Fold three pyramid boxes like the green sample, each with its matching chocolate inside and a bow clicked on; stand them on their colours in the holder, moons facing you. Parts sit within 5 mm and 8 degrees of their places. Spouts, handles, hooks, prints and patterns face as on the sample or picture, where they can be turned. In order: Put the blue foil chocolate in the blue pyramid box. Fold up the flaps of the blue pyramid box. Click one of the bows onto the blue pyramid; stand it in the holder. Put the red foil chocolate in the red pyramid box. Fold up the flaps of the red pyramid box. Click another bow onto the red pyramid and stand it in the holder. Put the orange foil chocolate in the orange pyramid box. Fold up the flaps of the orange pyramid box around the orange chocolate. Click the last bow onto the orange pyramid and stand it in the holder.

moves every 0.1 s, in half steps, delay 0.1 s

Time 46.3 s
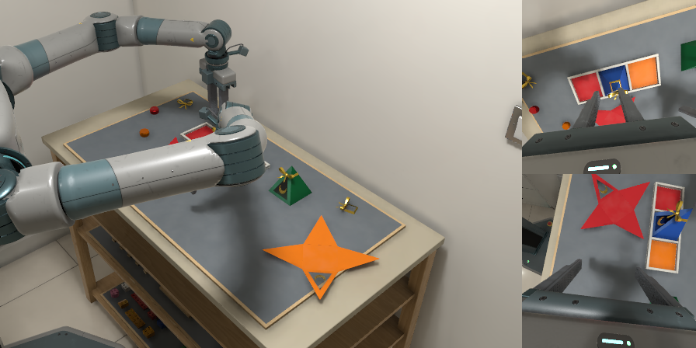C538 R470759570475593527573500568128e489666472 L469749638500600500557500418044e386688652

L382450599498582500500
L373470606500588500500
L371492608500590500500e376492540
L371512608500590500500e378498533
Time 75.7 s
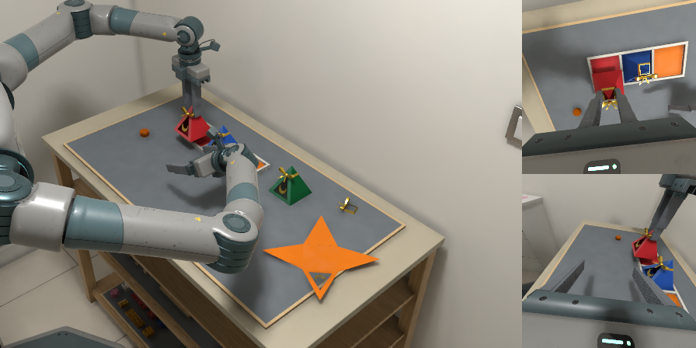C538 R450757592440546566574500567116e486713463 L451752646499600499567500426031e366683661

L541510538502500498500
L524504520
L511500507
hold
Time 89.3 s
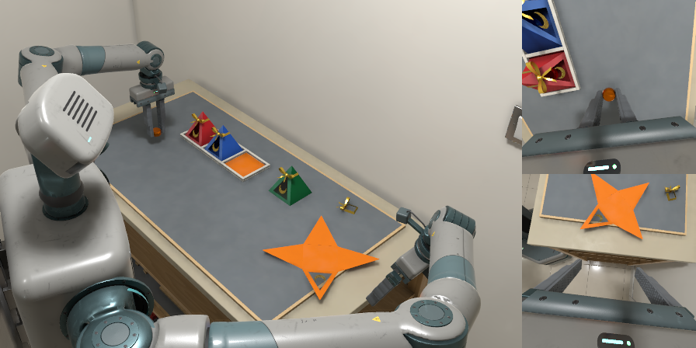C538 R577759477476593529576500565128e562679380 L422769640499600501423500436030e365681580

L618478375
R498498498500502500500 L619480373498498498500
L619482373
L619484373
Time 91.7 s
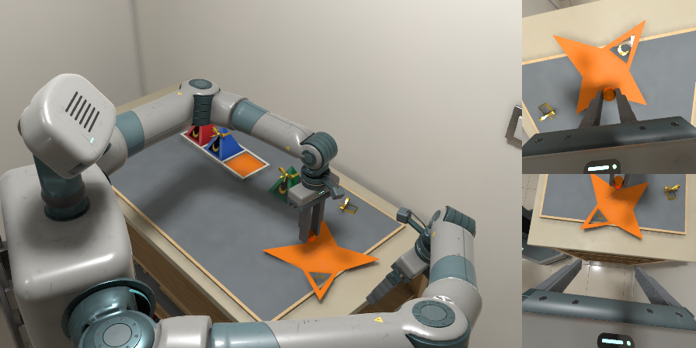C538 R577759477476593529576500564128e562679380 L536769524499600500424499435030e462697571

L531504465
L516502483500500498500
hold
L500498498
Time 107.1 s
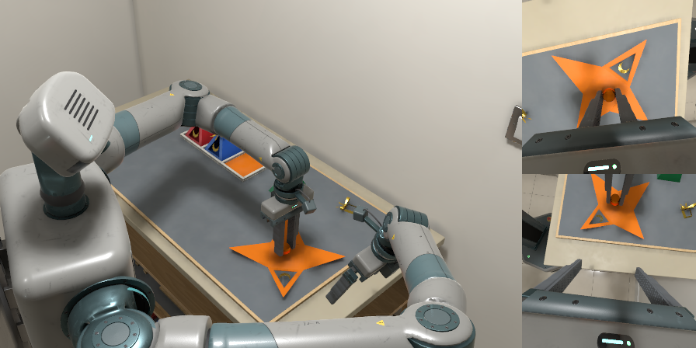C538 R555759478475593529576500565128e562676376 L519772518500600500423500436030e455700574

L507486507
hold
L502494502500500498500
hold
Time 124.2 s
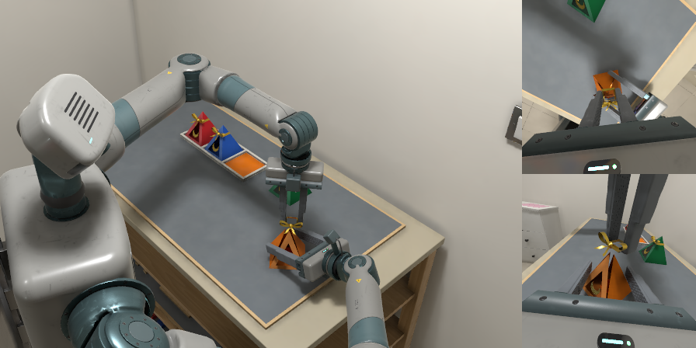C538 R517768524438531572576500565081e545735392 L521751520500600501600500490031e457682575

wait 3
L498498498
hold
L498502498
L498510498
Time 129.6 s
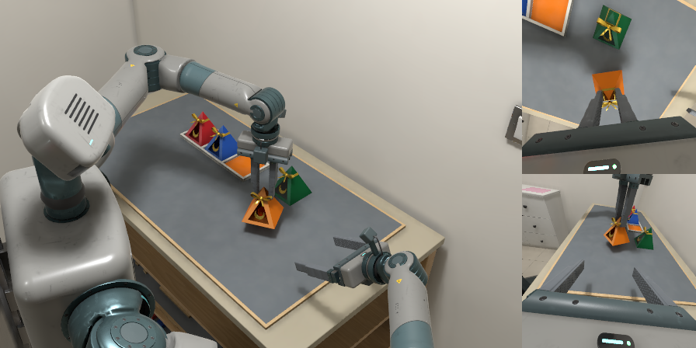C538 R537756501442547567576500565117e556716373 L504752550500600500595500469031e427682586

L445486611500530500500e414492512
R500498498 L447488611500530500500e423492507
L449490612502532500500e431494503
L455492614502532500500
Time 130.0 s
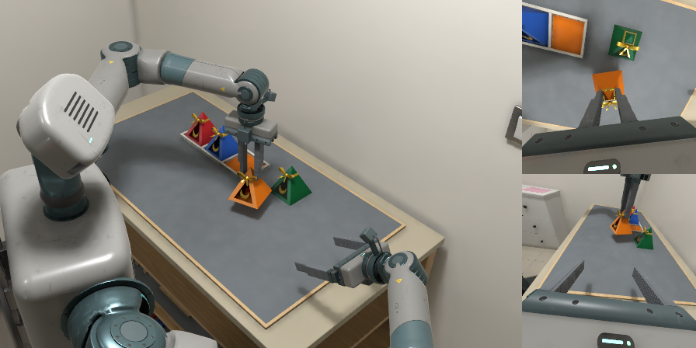C538 R537756501442547567576500565117e556716373 L495750567500600500589500454031e412681588

L461494617502534500500
L469496618502536500500
L477500618502534500500
L489506619502530500500
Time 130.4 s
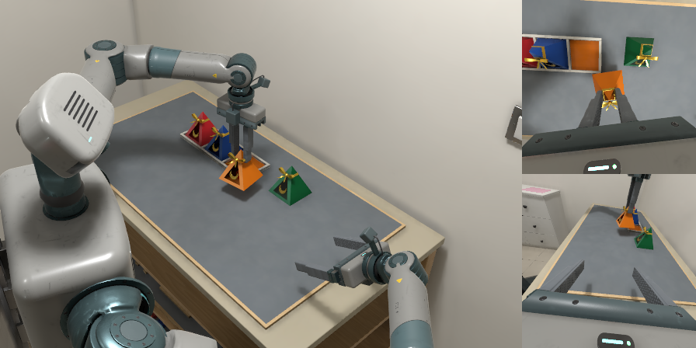C538 R537756501442547567576500566117e556716373 L489749586500600500579500439031e403680588

L501512617502524500500
L516516606502518500500
L527520593
L529518571
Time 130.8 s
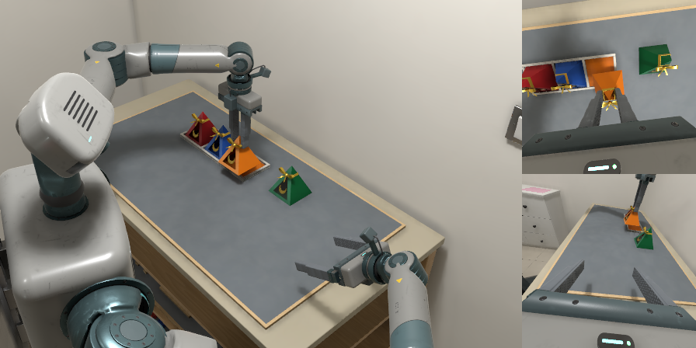C538 R537757501442547567576500565117e556716373 L488751605500600499569500428031e404681588

L527514549
L517508528
L509502511502500498500
hold
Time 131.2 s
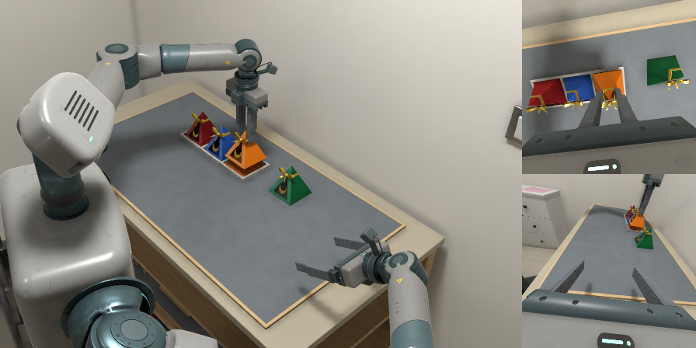C538 R537757501442547567576500565117e556716373 L492754615500600500568500426031e411682588

hold
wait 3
L500496496
hold
hold
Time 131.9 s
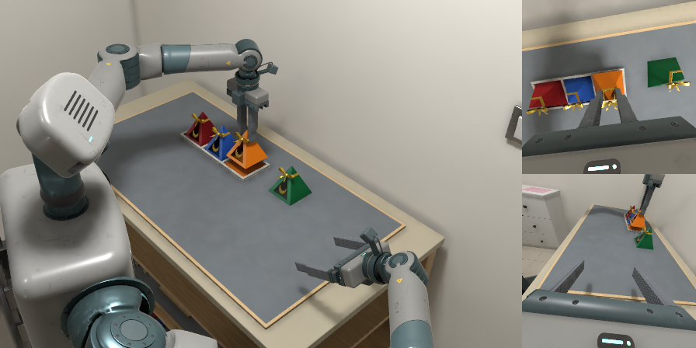C538 R537757501442547567576500566117e556716373 L493754615500600500568500426031e411683588

L499502494
L495508491
L491516489
L489520489500502500500
L491520489
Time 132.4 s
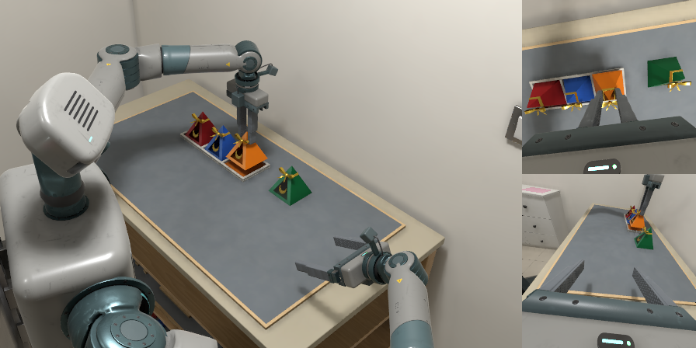C538 R537757501442547567576500566117e556716373 L492755615500600500568500427031e411683588

L495520493e504500500
L496518496
L498516498
L498512498
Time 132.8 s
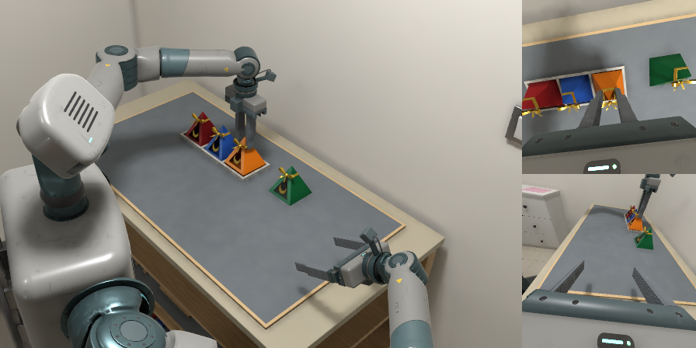C538 R537757501442547567576500566117e556716373 L491759614500600500567500426031e410683588

L498508496
L498506496
hold
hold
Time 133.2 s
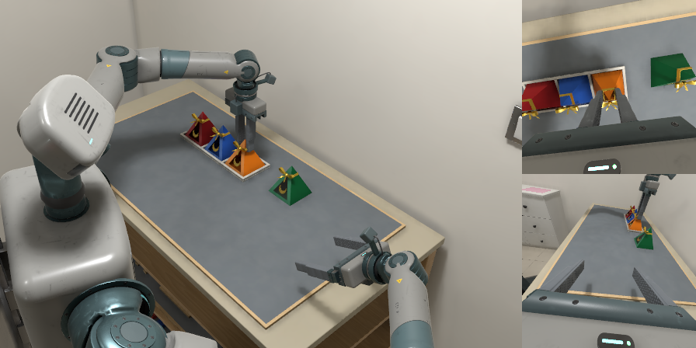C538 R537756501442547567576500566117e556716373 L491761614500600500567500426031e410684588

hold
hold
L498496498500500500510
L498496498500500500503
L498496498500500500506
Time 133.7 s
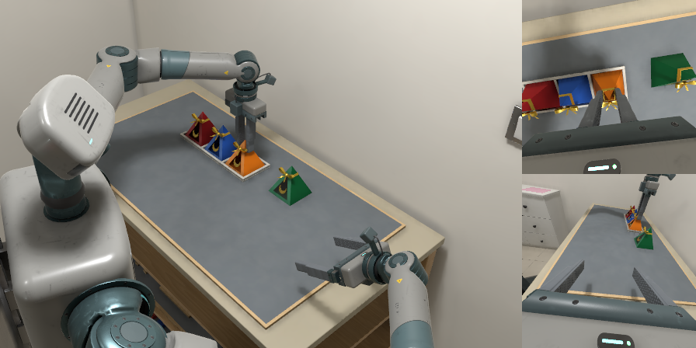C538 R537757501442547567576500566117e556716373 L491762614500600500567500426038e410684588

hold
hold
hold
L500492498
L500482498
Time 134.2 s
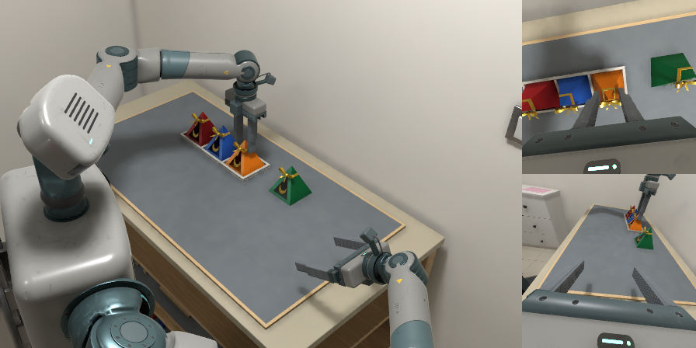C538 R537757501442547567576500566117e556716373 L491762614500600500567500426044e410684588

L496466498
L492448497
L474432496500500500513
L450420493
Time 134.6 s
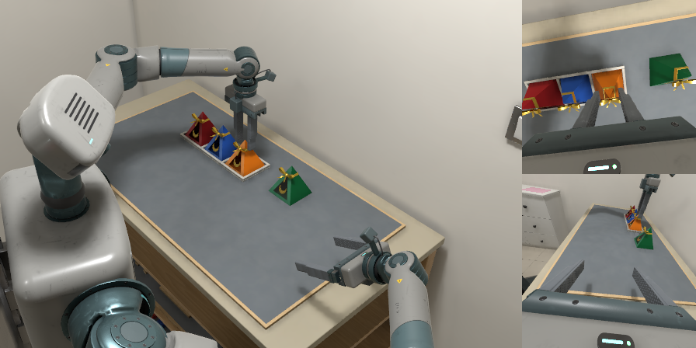C538 R537757501442547567576500566117e556716373 L491758614500600500567500426044e409683588

L418414492500500500524
L386416491
L368424491500500500508
L362438491
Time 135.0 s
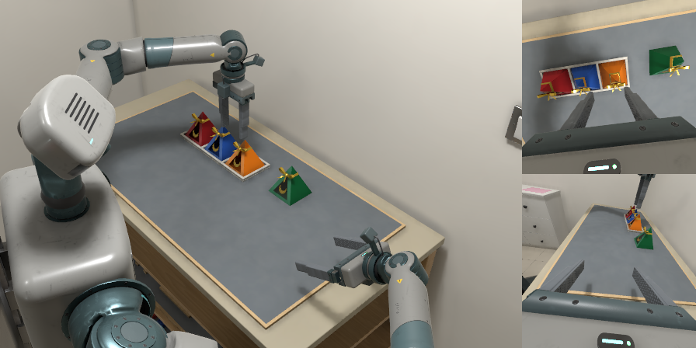C538 R537757501442547567576500566117e556716373 L481745613500600500567500426072e398680588

L376456490
L402472491
L434484494
hold
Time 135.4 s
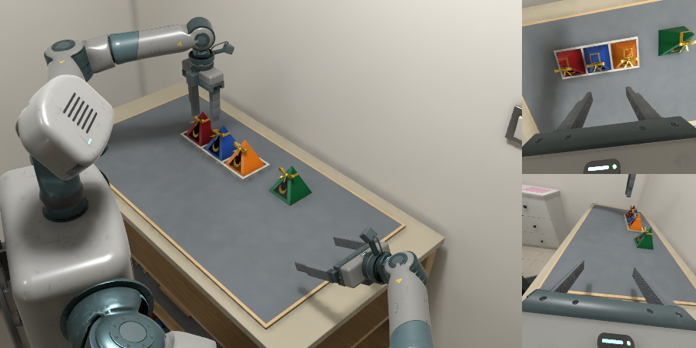C538 R537756501442547567576500566117e556716373 L461737612501600501567500426080e380679585

hold
hold
hold
hold
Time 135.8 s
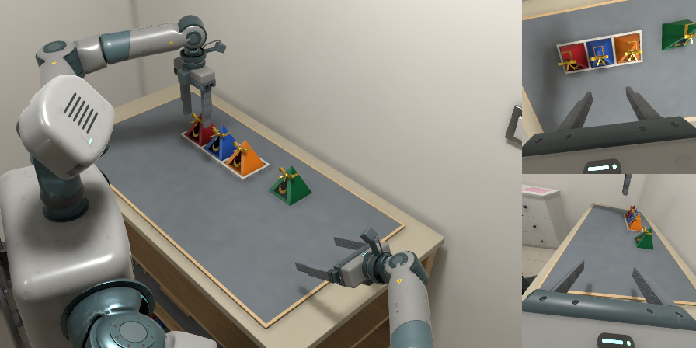C538 R537757501442547567576500566117e556716373 L457737612500600500567500426080e376680584

hold
hold
L496498498
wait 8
L500496496
hold
hold
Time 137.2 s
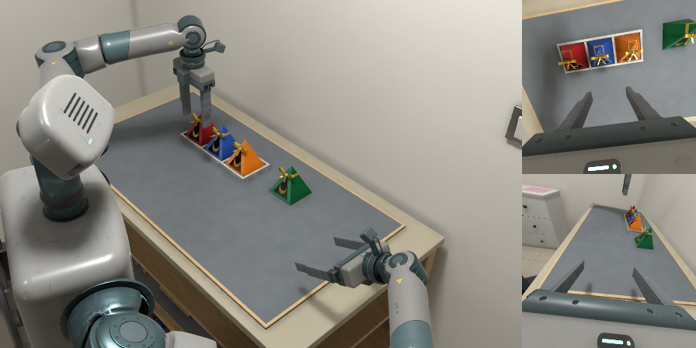C538 R537757501442547567576500566117e556716373 L456737612500600500567500426080e376680584

hold
hold
hold
hold
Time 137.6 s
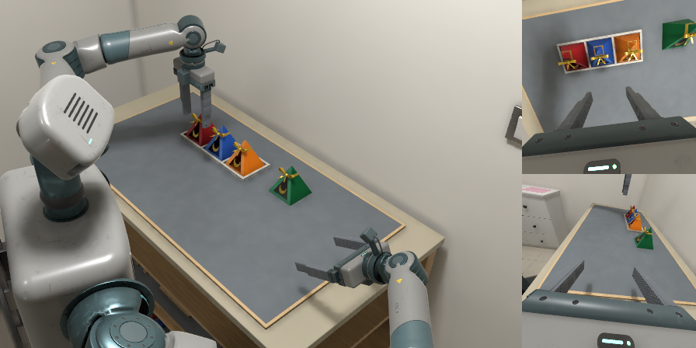C538 R537757501442547567576500566117e556716373 L456737612500600500567500426080e376680584

hold
hold
hold
hold
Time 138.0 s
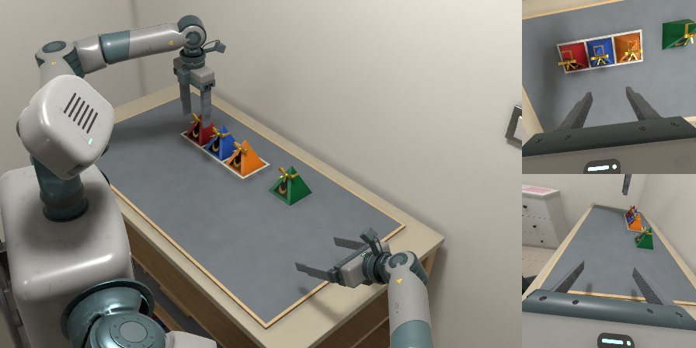C538 R537757501442547567576500566117e556716373 L456737612500600500567500426080e376680584

done
